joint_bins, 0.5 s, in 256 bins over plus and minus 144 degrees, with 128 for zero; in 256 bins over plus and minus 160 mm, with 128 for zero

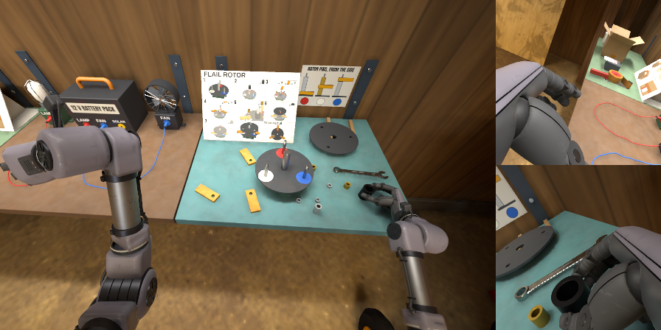R joints 21 24 80 36 -35 57, 685 -404 37, 62 62 -49, 71 -71 0, 32, tips 14 23 124, 22 69 125, 5 71 125, -12 41 57, -27 38 53. L joints 46 6 103 -55 -106 98, 538 459 345, 71 41 -57, 50 -87 0, 96, tips 15 12 123, 26 -105 124, 5 -106 125, -16 -106 122, -40 -102 103. Torso joints 400. Base. Head 4 49. Camera 237 5 671, 65 4 -76, 6 -100 0

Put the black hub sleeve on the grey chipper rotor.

133 128 136 131 115 127 45 129 128 128 128 128 128 128 128 128 128 129 127 128 129 126 128 128 128 128 128 128 255 128 128 128 128 128 128 128 128 128 128 128 128 128 128 128 128 128 128 128 128 128
